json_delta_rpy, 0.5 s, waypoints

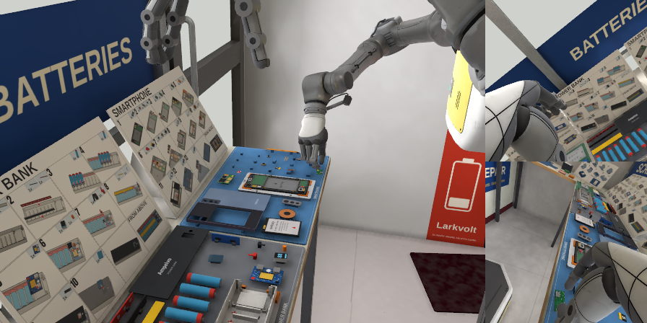R 418 -183 882, -18 4 -98, 18 98 1, 11, tips 16 31 122, 18 70 123, 7 47 80, -11 43 72. L 483 505 1346, 0 0 -100, -100 0 0, 104, tips 9 10 133, 25 -112 135, 6 -113 135, -11 -113 131. Base. Camera 299 1016 1464, 25 -87 -43, -96 -27 -1

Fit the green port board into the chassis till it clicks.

{"right": {"position": {"x": 0.8, "y": -5.1, "z": 3.3}, "rotation": {"roll": 0.1, "pitch": -0.2, "yaw": -27.0}, "grip": 0.09, "thumb": {"thumb_x": 0.1, "thumb_y": 2.7, "thumb_z": 0.0}, "index": {"index_x": 0.1, "index_y": -3.0, "index_z": 0.1}, "middle": {"middle_x": 0.1, "middle_y": -0.2, "middle_z": -2.7}, "ring": {"ring_x": 0.0, "ring_y": 0.0, "ring_z": -3.2}}, "left": {"position": {"x": 0.2, "y": 0.2, "z": -0.1}}, "base": {"forward": 0.0, "left": 0.1, "turn_left": 0.0}}
